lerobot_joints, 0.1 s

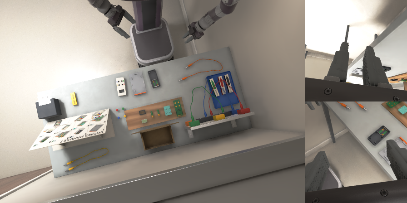R joints 58 8 56 128 -94 -49 147, 256 -195 290, 54 57 -62, 82 -52 23, 94. L joints 18 55 39 99 -76 -34 -25, 321 145 91, 11 -54 -83, 98 19 1, 26. Torso joints 931. Base. Camera 770 -205 1396, -8 3 -100, 24 97 1
{"right_j1.pos": 57.5, "right_j2.pos": 7.5, "right_j3.pos": 56.1, "right_j4.pos": 128.4, "right_j5.pos": -94.4, "right_j6.pos": -49.1, "right_j7.pos": 147.5, "right_grip.pos": 100, "left_j1.pos": 17.6, "left_j2.pos": 55.4, "left_j3.pos": 39.0, "left_j4.pos": 99.4, "left_j5.pos": -75.7, "left_j6.pos": -34.3, "left_j7.pos": -25.3, "left_grip.pos": 28, "t1.pos": 930.7, "forward.pos": 0.0, "left.pos": 0.0, "turn_left.pos": 0.0}

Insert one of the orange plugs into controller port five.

{"right_j1.pos": 57.0, "right_j2.pos": 7.6, "right_j3.pos": 56.0, "right_j4.pos": 128.2, "right_j5.pos": -94.1, "right_j6.pos": -49.2, "right_j7.pos": 147.8, "right_grip.pos": 100, "left_j1.pos": 17.5, "left_j2.pos": 55.6, "left_j3.pos": 38.7, "left_j4.pos": 99.3, "left_j5.pos": -76.0, "left_j6.pos": -34.2, "left_j7.pos": -24.7, "left_grip.pos": 28, "t1.pos": 930.7, "forward.pos": 42.5, "left.pos": -1.1, "turn_left.pos": -0.1}
